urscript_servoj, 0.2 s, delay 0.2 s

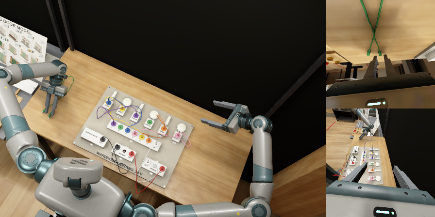R joints 101 65 -89 88 140 -71 -59, 630 -308 387, 14 80 -59, 98 -17 0, 100. L joints 88 59 -122 87 115 -95 29, 401 469 34, -70 -9 -71, 13 -99 0, 25. Torso joints 763. Base. Camera -93 -246 1751, 42 9 -90, 42 -90 11
servoj([1.7710, 1.1399, -1.5485, 1.5421, 2.4388, -1.2452, -1.0377]) # right
rq_move(56) # right
servoj([1.5398, 1.0315, -2.1272, 1.5111, 2.0081, -1.6646, 0.5042]) # left
rq_move(205) # left
set_torso([0.763])
set_base([0.000, 0.000, 0.0000])

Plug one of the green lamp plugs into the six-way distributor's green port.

servoj([1.7693, 1.1400, -1.5492, 1.5429, 2.4384, -1.2440, -1.0383]) # right
servoj([1.4961, 1.0139, -2.1241, 1.4768, 2.0024, -1.6347, 0.4796]) # left
rq_move(255) # left
set_base([0.000, 0.000, -0.0002])
